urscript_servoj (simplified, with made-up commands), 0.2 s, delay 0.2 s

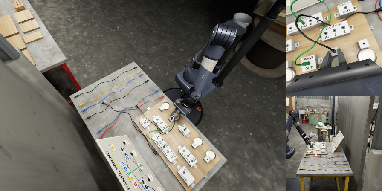R joints -34 30 122 -96 18 125, 427 164 70, 57 1 -82, 1 -100 0, 22. Torso joints 530. Base. Camera 841 326 1008, -32 -39 -87, -80 60 3
servoj([-0.5905, 0.5278, 2.1237, -1.6750, 0.3169, 2.1819])
rq_move(203)
set_torso([0.530])
set_base([0.000, 0.000, 0.0000])

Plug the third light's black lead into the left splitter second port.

servoj([-0.6340, 0.3491, 2.1155, -1.1388, 0.4351, 1.5279])
set_base([0.000, 0.000, 0.0001])
